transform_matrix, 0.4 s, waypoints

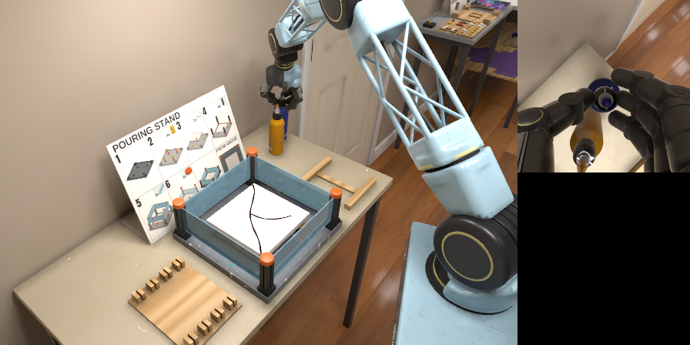R 641 -643 168, 14 -37 -92, -91 -40 3, 24, tips 0 -23 175, 30 17 177, 0 24 179, -30 18 177. Base. Camera 251 622 897, 27 -73 -62, -94 -35 0
matrix: 0.381 -0.915 0.137 0.641 -0.837 -0.404 -0.369 -0.643 0.393 0.026 -0.919 0.168; gripper: 0.024; thumb: 0.000 -0.023 0.175; index: 0.030 0.017 0.177; middle: 0.000 0.024 0.179; ring: -0.030 0.018 0.177
base: 0.000 0.000 0.000

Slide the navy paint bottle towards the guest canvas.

matrix: 0.130 -0.991 0.026 0.584 -0.910 -0.129 -0.394 -0.625 0.394 0.028 -0.919 0.168; gripper: 0.009; thumb: 0.000 -0.017 0.173; index: 0.030 0.015 0.176; middle: 0.000 0.016 0.176; ring: -0.030 0.016 0.176
